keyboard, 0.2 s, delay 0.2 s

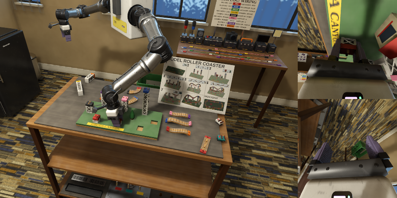R -619 574 1579, 0 100 0, -56 0 83, 94. L -118 729 796, 21 98 -3, 18 -1 98, 35. Base. Camera 782, 4 58 81, 100 -6 0

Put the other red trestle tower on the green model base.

L> z11
